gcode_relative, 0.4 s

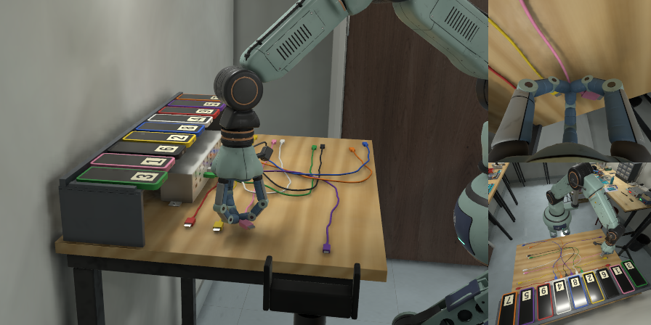R 497 270 18, 0 5 -100, -51 86 5, 0, tips 0 -7 133, 8 5 133, -5 5 133. Base. Camera 321 1302 474, 15 -94 -31, -99 -16 1

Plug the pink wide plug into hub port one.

G91 G1 X-0.6 Y0.6 Z6.8 A0.0 B0.0 C0.0 S13.4
